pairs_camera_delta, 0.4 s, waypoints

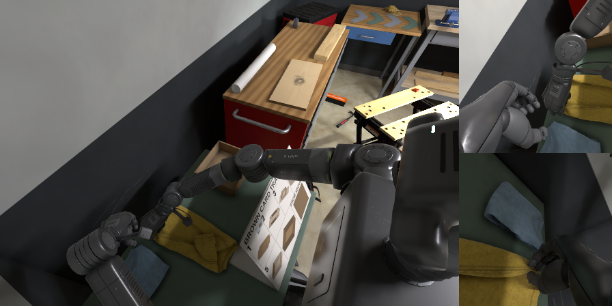R -294 319 873, -19 57 80, -70 49 -51, 7, tips 15 37 124, 21 60 126, 4 59 125, -12 58 122, -27 59 110. L -299 254 681, 2 65 76, 28 73 -63, 35, tips 15 -22 125, 21 -72 125, 4 -72 125, -12 -73 122, -28 -75 109. Base. Camera 1689, -2 -65 -76

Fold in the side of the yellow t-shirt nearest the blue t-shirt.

R: position x=+0 y=+0 z=+0 rotation rx=+0.2 ry=-0.2 rz=-0.4 grip=-7 thumb thumb_x=+0 thumb_y=+5 thumb_z=+1 index index_x=+0 index_y=-8 index_z=+0 middle middle_x=+0 middle_y=-9 middle_z=+1 ring ring_x=+0 ring_y=-7 ring_z=+0 little little_x=+0 little_y=-6 little_z=+0 | L: position x=+0 y=+0 z=+0 grip=-1 thumb thumb_x=+0 thumb_y=+0 thumb_z=+0 index index_x=+0 index_y=+0 index_z=+0 middle middle_x=+0 middle_y=-1 middle_z=+0 ring ring_x=+0 ring_y=+0 ring_z=+0 little little_x=+0 little_y=+0 little_z=+0 | base forward=+0 left=+0 turn_left=+0.0
